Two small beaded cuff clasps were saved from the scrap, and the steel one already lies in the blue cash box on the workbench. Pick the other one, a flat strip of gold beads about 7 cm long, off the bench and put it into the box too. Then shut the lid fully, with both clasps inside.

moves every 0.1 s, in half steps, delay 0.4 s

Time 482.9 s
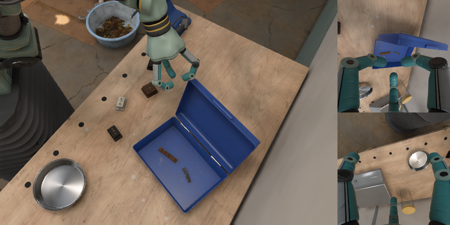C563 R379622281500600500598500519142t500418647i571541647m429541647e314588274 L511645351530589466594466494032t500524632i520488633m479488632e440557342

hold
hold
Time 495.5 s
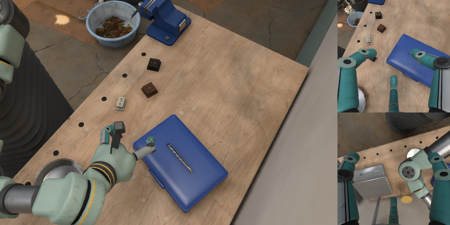C563 R379600280500600500598500519142t500418647i571541647m429541647e314566274 L482651308526569567593464501078t500547646i541476647m460477647e402635284

done
